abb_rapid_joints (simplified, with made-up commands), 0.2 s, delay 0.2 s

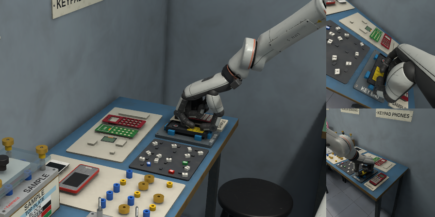R joints 19 6 124 42 24 -72, 590 -98 21, 3 1 -100, 99 10 3, 4, tips 25 47 151, 26 83 154, 9 62 97, -14 57 87, -29 57 78. Torso joints 425. Base. Camera 42 1292 705, 40 -83 -38, -89 -45 5
MoveAbsJ [18.9,6.2,124.0,42.5,23.7,-72.1], v10, fine, tool0;
g_MoveTo 4.4;
Set_thumb [25.1,46.8,151.2];
Set_index [26.2,83.0,153.6];
Set_middle [8.9,61.9,96.8];
Set_ring [-13.6,56.6,86.6];
Set_little [-29.3,56.6,77.7];
Set_torso [425.2];
Set_base [0.0,0.0,0.0];

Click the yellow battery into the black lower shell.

MoveAbsJ [18.9,5.7,124.6,43.9,23.7,-73.6], v30, fine, tool0;
g_MoveTo 11.5;
Set_thumb [24.1,43.9,155.6];
Set_index [23.9,91.3,157.3];
Set_middle [8.9,61.9,100.3];
Set_ring [-13.5,56.7,89.0];
Set_little [-29.2,55.6,80.3];
Set_base [0.1,-0.1,0.0];
